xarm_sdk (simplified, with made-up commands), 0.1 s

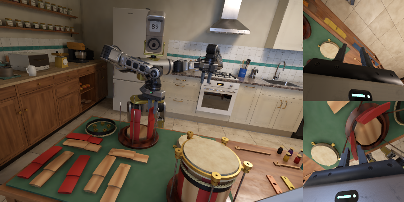R 490 -143 211, 0 0 -100, -75 -66 0, 23. L 360 271 337, 0 0 -100, 0 100 0, 41. Base. Camera 1233 -433 572, -87 33 -36, 32 94 8
right.set_servo_cartesian([490.5, -142.8, 210.8, 179.8, 0.0, -49.0])
right.set_gripper_position(179)
left.set_servo_cartesian([360.1, 270.7, 337.3, 180.0, -0.2, -179.7])
left.set_gripper_position(320)
base.move(0.0, 0.0, 0.0)

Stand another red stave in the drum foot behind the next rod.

right.set_servo_cartesian([490.4, -142.7, 211.0, 179.9, 0.0, -49.0])
left.set_servo_cartesian([360.1, 270.8, 337.3, 180.0, -0.1, -179.7])
